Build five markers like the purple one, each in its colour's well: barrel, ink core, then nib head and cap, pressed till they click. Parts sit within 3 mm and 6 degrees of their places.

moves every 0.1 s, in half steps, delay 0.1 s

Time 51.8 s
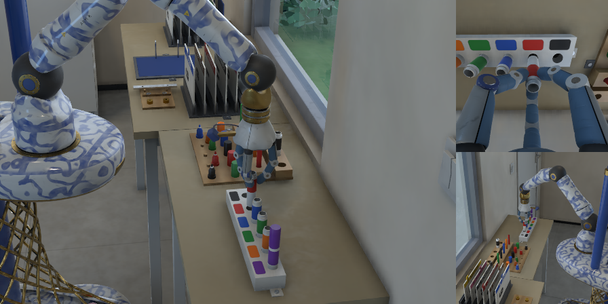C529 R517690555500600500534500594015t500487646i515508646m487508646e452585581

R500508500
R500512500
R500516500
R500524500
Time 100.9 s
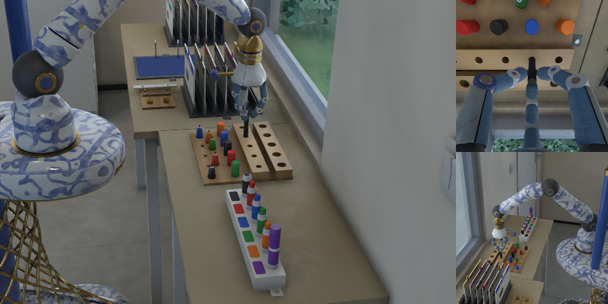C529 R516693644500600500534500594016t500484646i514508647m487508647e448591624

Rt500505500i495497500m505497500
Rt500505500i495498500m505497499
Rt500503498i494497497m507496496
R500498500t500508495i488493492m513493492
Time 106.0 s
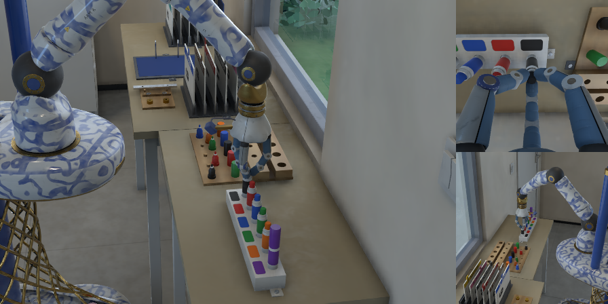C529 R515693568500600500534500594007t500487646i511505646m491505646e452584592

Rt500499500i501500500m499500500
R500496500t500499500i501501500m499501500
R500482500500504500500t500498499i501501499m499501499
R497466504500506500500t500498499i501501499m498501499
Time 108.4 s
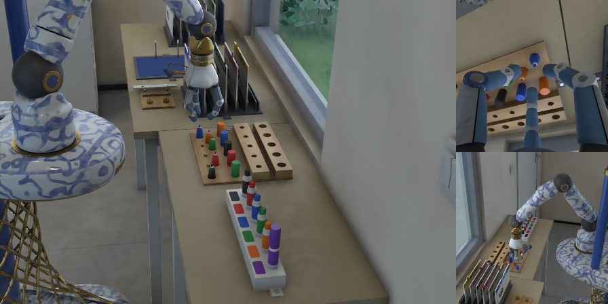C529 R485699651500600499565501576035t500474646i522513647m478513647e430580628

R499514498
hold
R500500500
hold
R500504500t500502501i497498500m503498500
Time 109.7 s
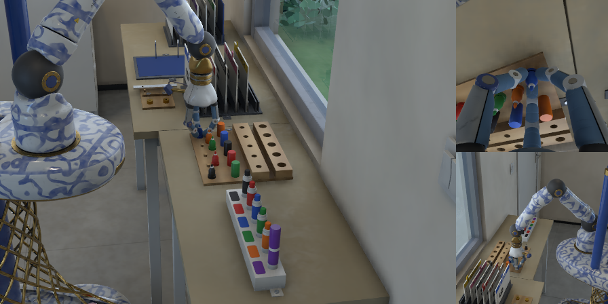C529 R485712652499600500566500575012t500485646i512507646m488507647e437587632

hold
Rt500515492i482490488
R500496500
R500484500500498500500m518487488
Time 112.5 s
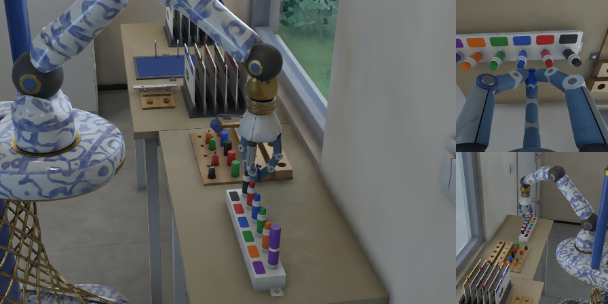C529 R519683544500600500536500593011t500486646i511506646m488507646e454587580

R504524486500496500500
R499514498
R500504500499500498500
hold
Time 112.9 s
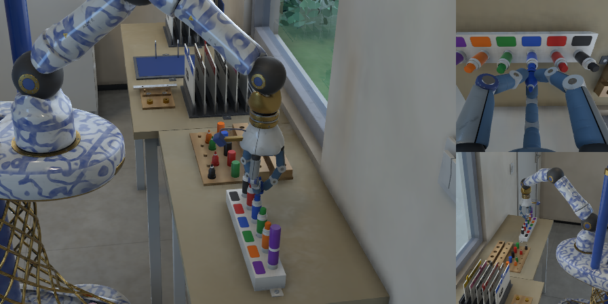C529 R520686542500600500534500594011t500486646i511506645m488507646e456589579

hold
R496504502496500497500
R493510504493500495500
R495514503
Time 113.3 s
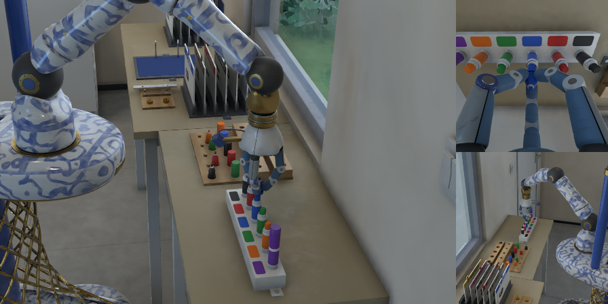C529 R519687543502600498534501594011t500486646i511506645m488507646e455588580

R498516501i485490491m518485487
R500516500
R500514500499500498500
R497508499501500493500
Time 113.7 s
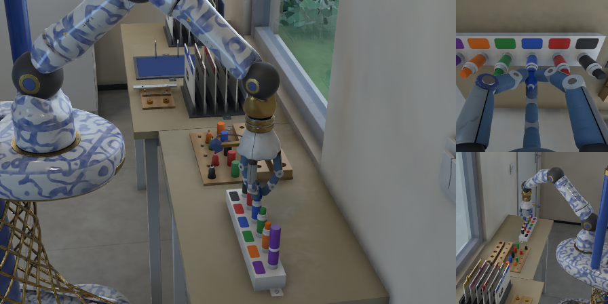C529 R519690543503600497534502594011t500486646i511506646m488506646e455588580

R495502498503500485500
R491500500504500478500e471474493
R489500501505500475500e465472489
R487500498507500474500e461472478
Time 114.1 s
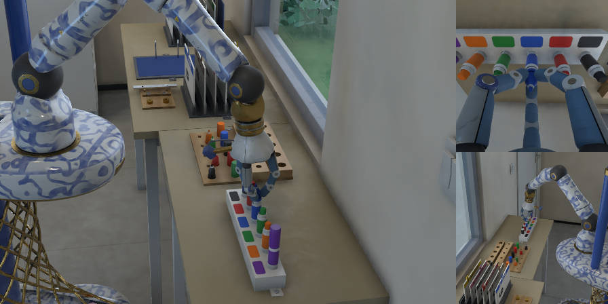C529 R518691543516599499534496594011t500486646i511506646m488506646e451585579

R489500497507500474500
R495500498503500485500
R498502501
R500506500
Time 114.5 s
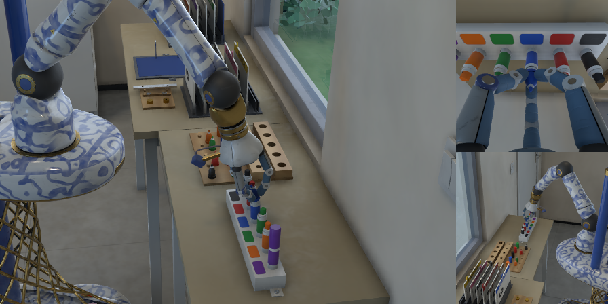C529 R517691542530596502533488594011t500486646i511506646m488506646e444580575

R500508500
hold
hold
hold
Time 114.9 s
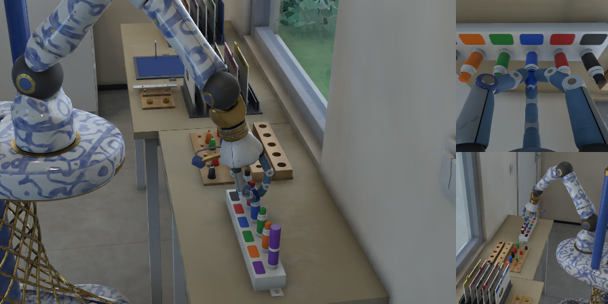C529 R517692542530595502533488594011t500486646i510506646m488506646e444580575

R507508501500500513500t499519489i483488488m522484483
R514510501500500530500t499522487i479486485m526482479
R515510503496500536500t499523486i478486484m527481478
R510512502494500535500t499523486
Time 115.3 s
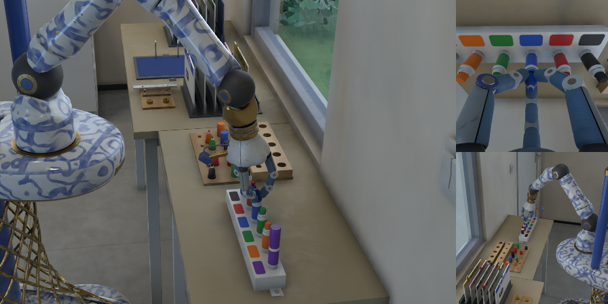C529 R518692543517599502534493594010t500487646i510506645m488506646e449584577

R505518502496500522500t499522487m526482479
R503524501t499522487i479486485
R500528500t500521488i475486481m527485480
R500532500
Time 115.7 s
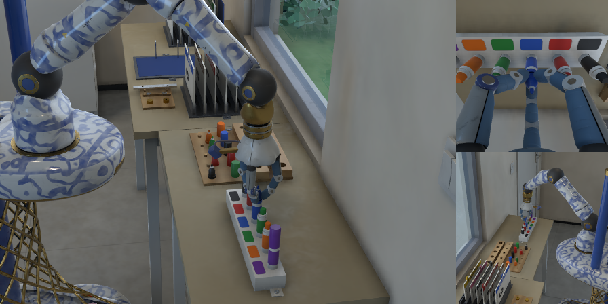C529 R519693543505600499535499594009t500487645i510506645m488506646e456589579

R500530500
R500526500
R500510500
R500492500
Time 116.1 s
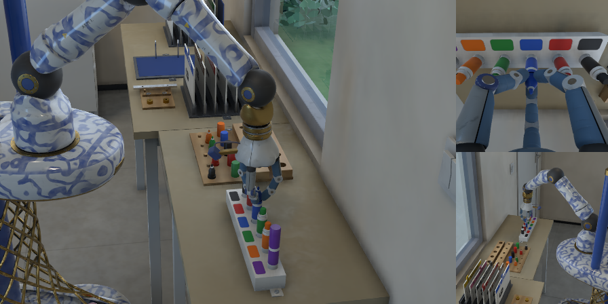C529 R519693543505600500535499594009t500487645i509506645m488506646e456590579

R500490500
R500492500
hold
hold
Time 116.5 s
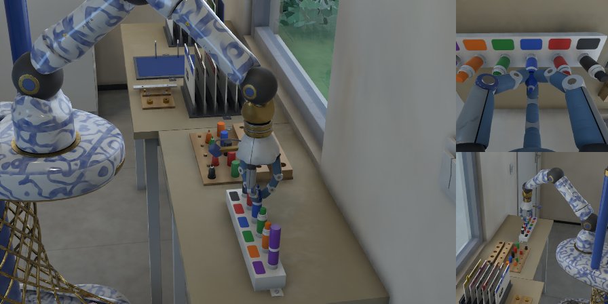C529 R519692543504600500535499594010t500487645i510506645m488508646e455589579

R500504500t500516491i480489486m521486485
R500508500t500506497i493496496m508495496
R499506498t500499500i501500500m500501500
R499498498t500499500i501500500m499501500
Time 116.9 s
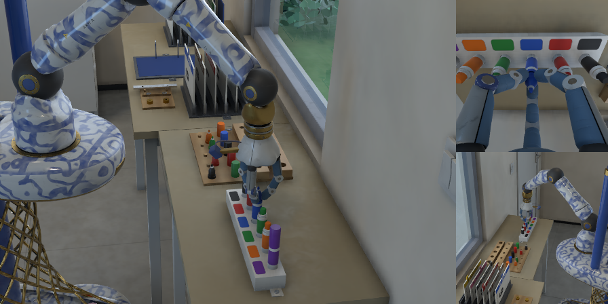C529 R519693543504600499535499594012t500486646i511507646m487508647e456590579

R500482500t500498500i501501500m499501500
R501462502t500498499i501501499m499500499
R498438505499494503500t500494500i505503500m495502500
R495428516499488503500t500491501i509505501m492504500
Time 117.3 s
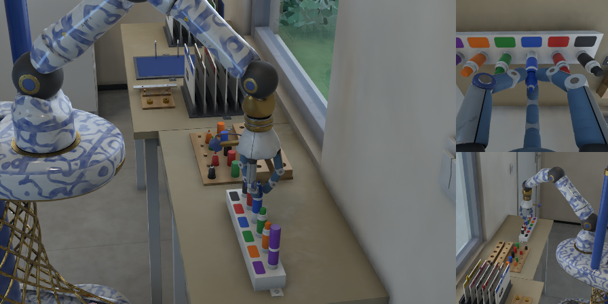C529 R519685543503600499533500594018t500482645i513508645m485509646e453587580

R484446547501484502500e468466528
R474472579501484502500m495502500
R469500596501484502500
R467520596501484502500
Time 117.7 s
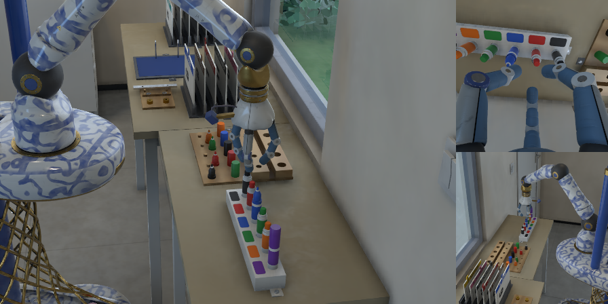C529 R515677556503600500523500597034t500475647i521512647m478513647e447581585

R467528596499482503500i501501500
R468530598499482503500
R467530596501484502500
R467528596501484502500
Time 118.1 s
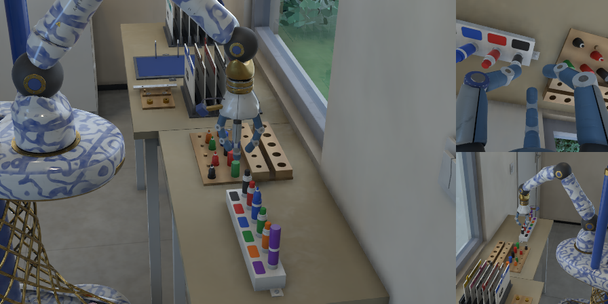C529 R508684577502600499510500600035t500475647i522513647m478513647e441576593

R467528596501484502500
R467528596501484502500e488498538
R467528596501484502500e490500541
R468530594501484502500
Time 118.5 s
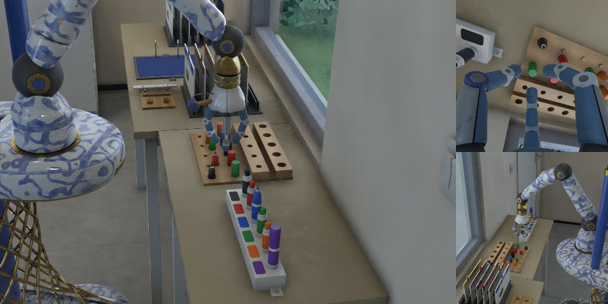C529 R501690599501600500498500600035t500475647i522513647m478513647e438575601

R474538575501484502500
R482542552500486500500
R490538528500488500500
R496530509501492502500
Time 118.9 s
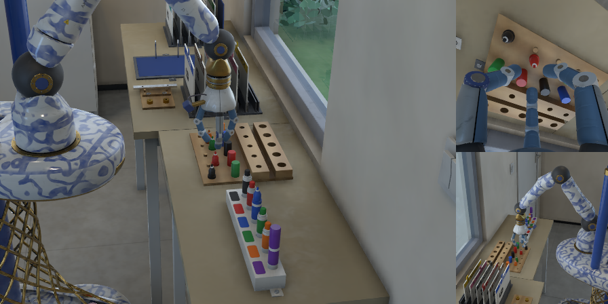C529 R496699615500600499485501599035t500475647i522513647m478513647e440578608

R500516500501496502500
hold
hold
hold
hold
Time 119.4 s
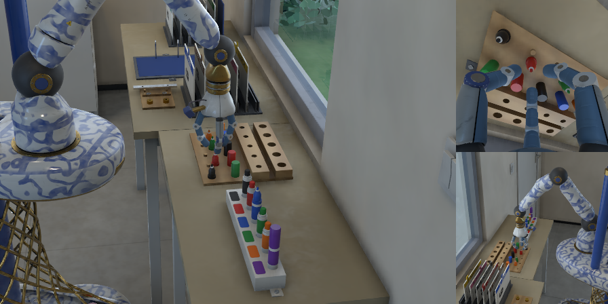C529 R496702615499600500483500599035t500475647i522513647m478513647e442579608

R499522498501500497500t500506500i495497500m505497500
R500546496t500511500i490494500m510494500
R500548496t500512500i490494500m510494500
R499540498t500502499i498498499m502499499
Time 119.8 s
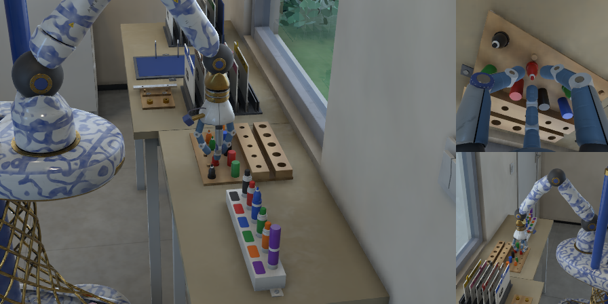C529 R496708614500600500483500599021t500482647i516510647m483510647e445581609

R499522498t500507497i491495496m509495496
Rt500504498i495497497m506497497
R500500500t500510496i487493494m513493494
Rt500515493i481489489m519489489
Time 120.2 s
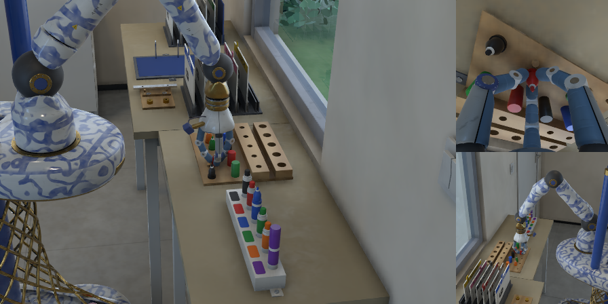C529 R496712614500600500483500599012t500487646i513507646m487507646e448584609

Rt500515492i480489488m520489488
hold
R500496500
R500484500500504500500
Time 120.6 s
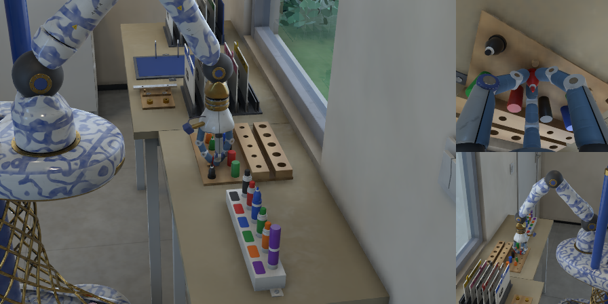C529 R496712614500600500483500599011t500488645i512506646m488507646e448584609

R500468500500508500500
R502446495500512500500
R504428486500514500500
R512420467500516500500
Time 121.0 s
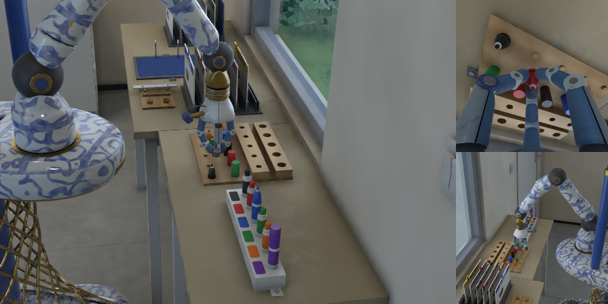C529 R497703613501600500490500600011t500488645i512506646m488507646e444580608

R522422443501518502500e470476477
R530440423501518502500
R533460412498518501500
R535474404498516501500
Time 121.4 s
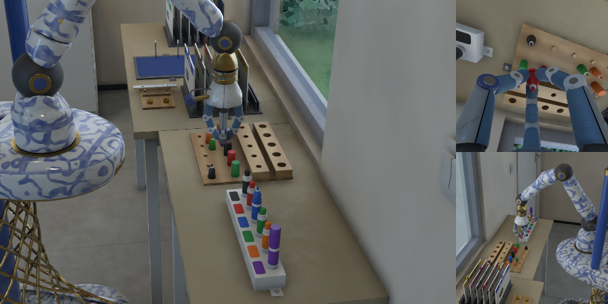C529 R502687597500600500505500600011t500488645i512506646m488507646e438575601

R536480402500516500500
R538484401500518500500
R538484401500518500500
R536484402500518500500
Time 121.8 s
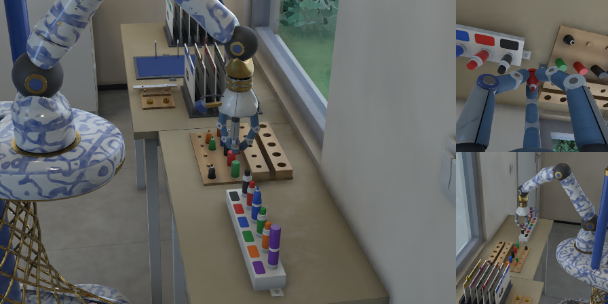C529 R509683577500600501517500599011t500488645i512506646m488507646e442577595

R535486404499516498500
R530500421499516498500t500514493i480490488m520490488
R522516439498516501500
R514526466498512501500
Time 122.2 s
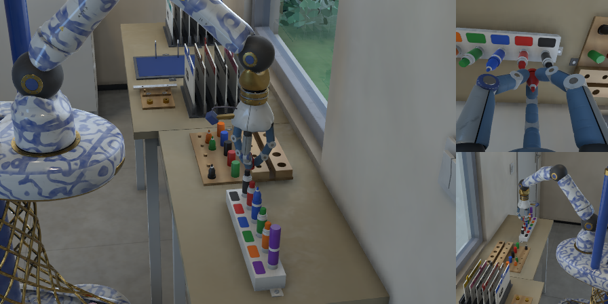C529 R516683557499600500530500595011t500488645i512507646m488507646e450583586

R505526488499508498500
R500514500499504498500
R498504501
hold
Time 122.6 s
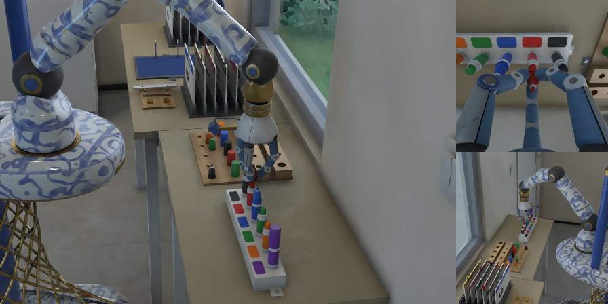C529 R517686555500600500534500594011t500488646i512507646m488507646e452585585

Ri479491488
hold
R501502502e504502507
R501506502e504504507
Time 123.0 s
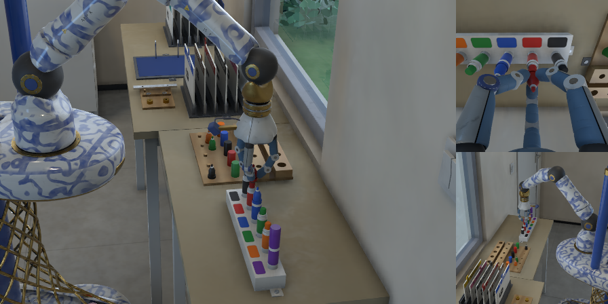C529 R517687555500600500534500594011t500488645i512507646m488507646e452585586

R500512500e505506502
R499516498
R500516500
R498514501501502497500
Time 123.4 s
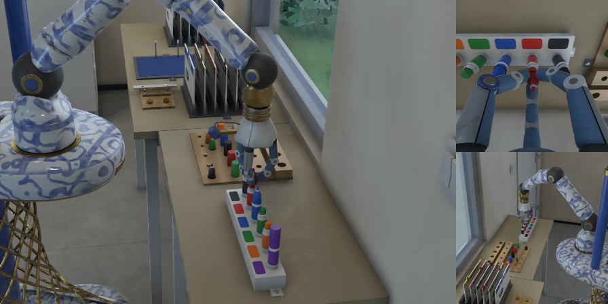C529 R517689555500600500534500594011t500488645i512507646m488507646e453586586

R497508499502502492500
R495502498505500484500
R490500498507498478500
R490500498505500475500
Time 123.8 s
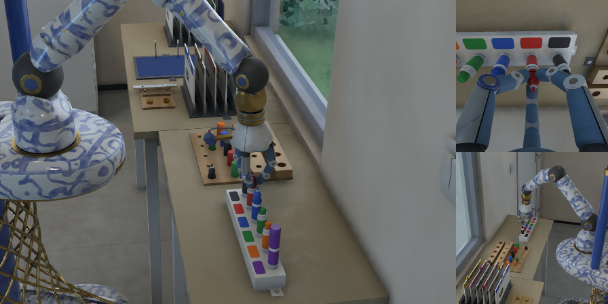C529 R516691555511599503534493594011t500488645i512508646m488507646e449583584

R488500499506500472500
R488502499505500475500i479489487m521490487
R492502498503500485500
hold
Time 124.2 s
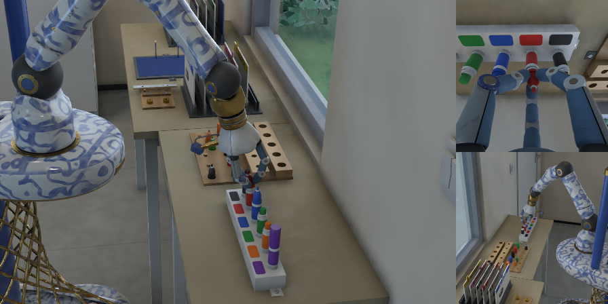C529 R514691555527596506532486594011t500488645i512508646m488507646e443578580

R501506502
R503508501
R502508499
hold
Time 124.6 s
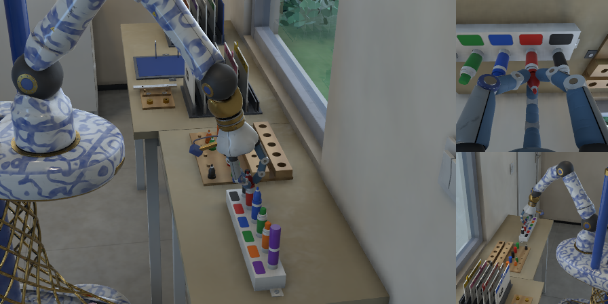C529 R515691555528596506532485594010t500489645i512508646m488508646e442578579

hold
R508510502499500516500t500514492i476487484m525488483
R515510503500498530500t500518490i472485480m529486479
R517512502496500536500i472485479m529485478
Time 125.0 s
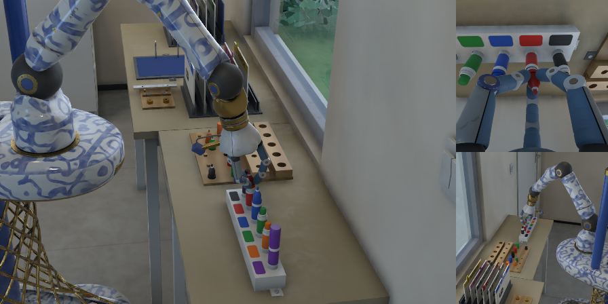C529 R516692555518598506533488594010t500490644i512508646m488508646e447581581

R511514499494500535500i471484478
R504518500496500522500i472485479
R502526499
R500530500t500519489i473484480m527483480
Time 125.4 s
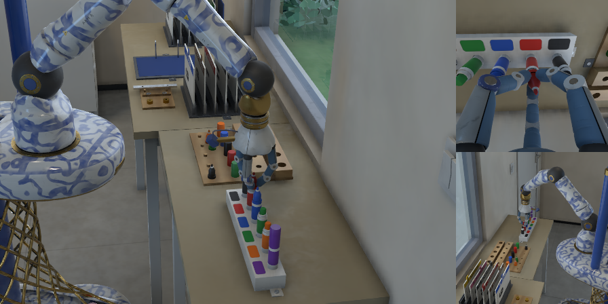C529 R517693555502600504534496594009t500490645i511507645m489508645e454587583

R500528500
R500530500
R500526500
R500510500
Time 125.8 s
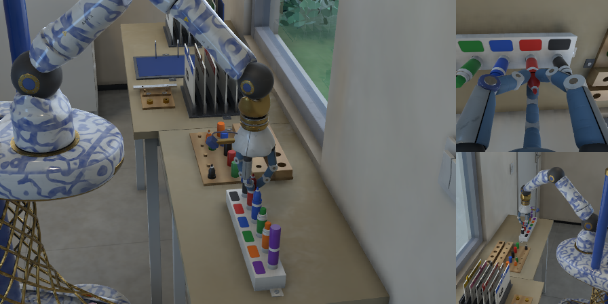C529 R517693555503600505534495594009t500489645i511507645m489507645e454587583

R500492500
R500490500
hold
Rt500519488m528486479
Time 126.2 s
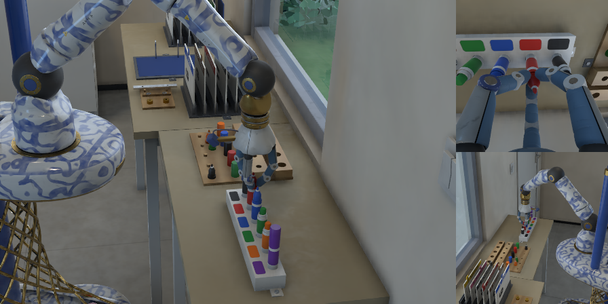C529 R517692555502600504534496594010t500490645i512507646m488506646e454587583

hold
R500498500
hold
hold
R499506498t500516490i475487483m525487483
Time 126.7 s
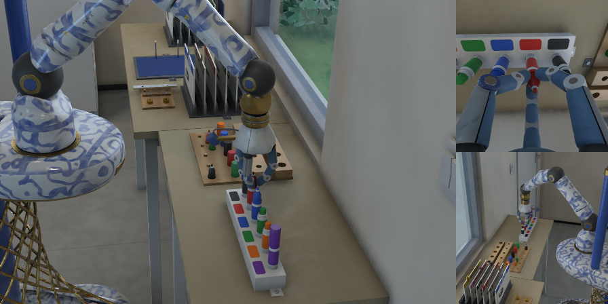C529 R517692555501600504534496594010t500490645i512506646m488507646e454587583

R498510496t500507496i489494494m511494494
Rt500499500i500500501m500500501
R500498500t500499500i501501500m499501500
R500484500t500499500i501501500m499501500e498496510
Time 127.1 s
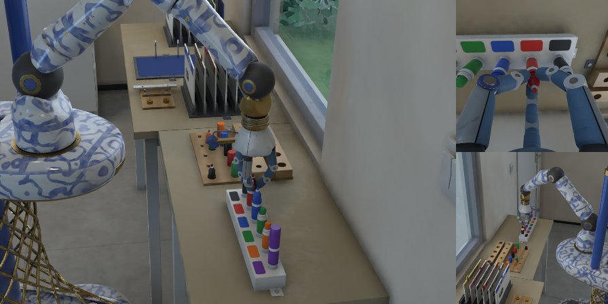C529 R517693555501600504534496594012t500488645i513507646m487507646e454587583

R500462500500502500500t500499500i501501499m499501499
R498438505498506501500t500495500i503502499m497502499
R493426513498510501500t500489500i508505499m491505499
R478442543498514501500t500490501i507504500m493504500
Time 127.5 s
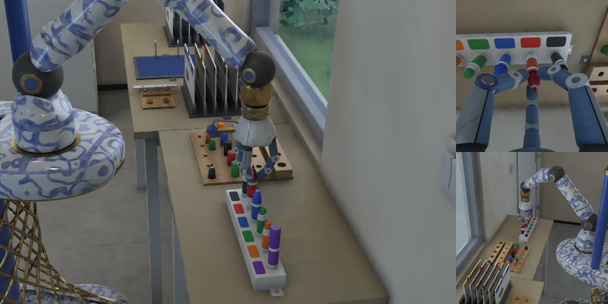C529 R517685555501600503537496593017t500486645i515508646m485509646e451584585

R460470573498516501500t500493501m495503501
R454502588498514501500t500497501
R452526589499514503500
R453540586499516503500t500499500
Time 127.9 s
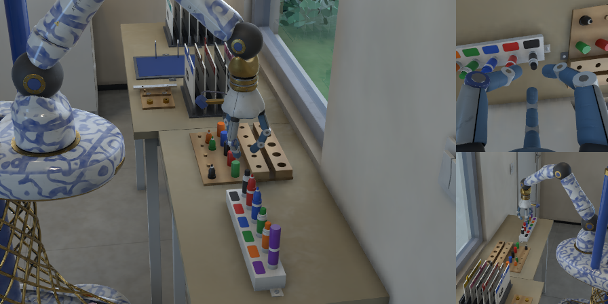C529 R508679571502600502548498588034t500475646i522512646m478513646e440575595

R453544586499516503500
R454550583499514503500
R459554576498514501500
R467558561498514501500
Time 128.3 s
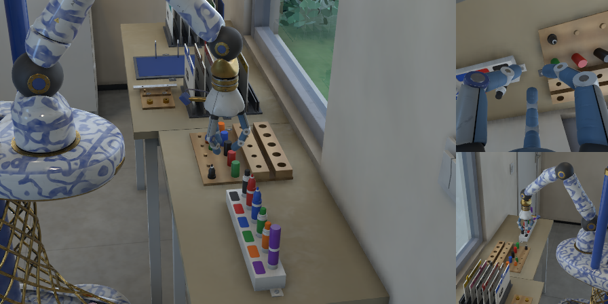C529 R498689590501600500558499582035t500475646i522512646m478513647e437574602

R477556542499512503500e517518532
R488546520501510502500e519518524
R497530506500508500500e517514511
R500514500
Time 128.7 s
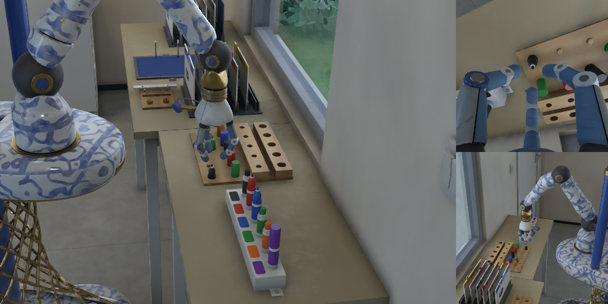C529 R494700598500600500564501577035t500475646i522512646m478513647e440577607

R500504500500502500500
hold
hold
R499524498t500502500i498500500m502498500
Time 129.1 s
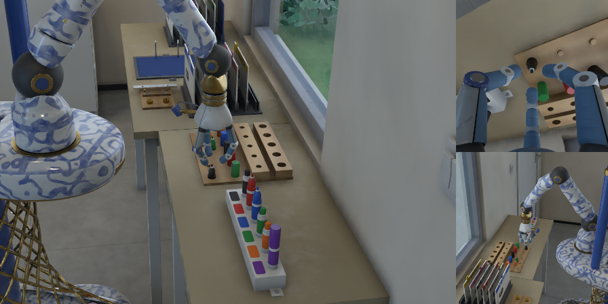C529 R494702598500600499566501575035t500475646i522512646m478513647e441578607

R499546498502500499500t500508500i494497500m507496500
R502548499t500511500i491495500m510494500
R499538498t500511500i491494500m511494500
R500522500t500501500i498499500m503498499
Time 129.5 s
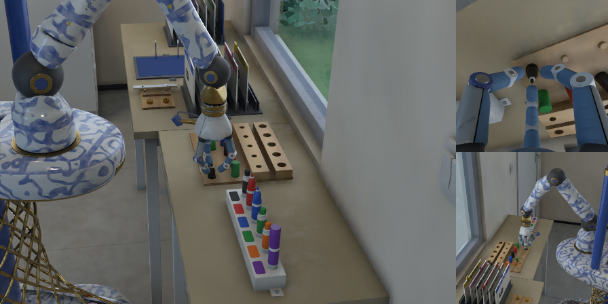C529 R494709598500600500566500575023t500481646i517510646m483510647e446582607

R500506500t500506497i492495496m509495495
Rt500512494i485492491m515491490
Rt500516492i480489488m519489488
Rt500514493
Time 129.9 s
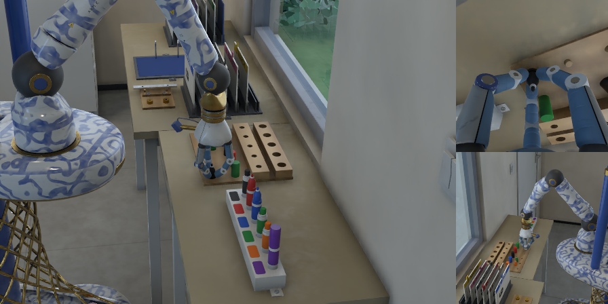C529 R494712598500600500566500575011t500487645i513507645m488506645e448583607

hold
R500498500500498500500
R500486500500496500500i482491489m519491488
R503472496500492500500
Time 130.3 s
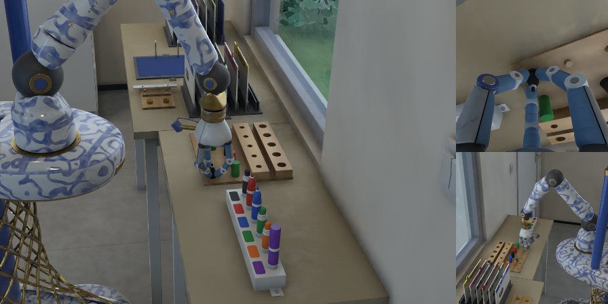C529 R494712598500600500566500575011t500488645i513507645m488506645e448583607

R509456486500488500500
R517444473500486500500
R530440459501484502500
R539440445501484502500
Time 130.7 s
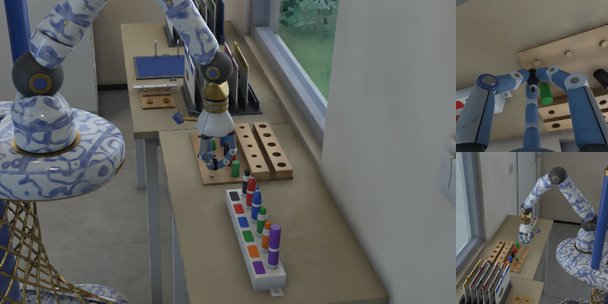C529 R496703595500600500559500580011t500488645i513507645m489506645e443579604

R542444439500484500500
R543448436500484500500
R547450435500484500500e513506477
R547456435500484500500
